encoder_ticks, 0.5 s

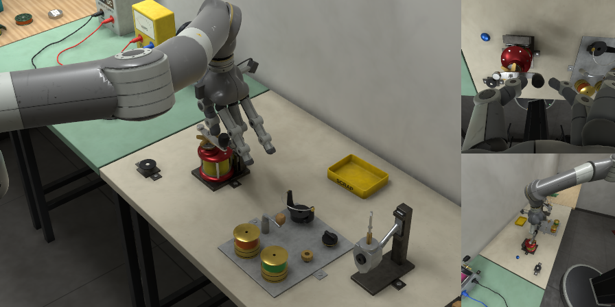R joints 66 82 76 88 126 -92 -22, 626 -238 166, 0 0 -100, -34 -94 0, 42, tips 0 -33 176, 30 124 157, 0 31 178, -30 124 157. Torso joints 896. Camera -539 -1030 1159, 67 44 -60, 53 -85 -4
2797,2981,2918,3052,3481,1004,1795,42,0,-33,176,30,124,157,0,31,178,-30,124,157,896

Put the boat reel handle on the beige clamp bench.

2797,2984,2916,3052,3476,1008,1793,23,0,-22,176,30,124,157,0,21,178,-30,124,157,897
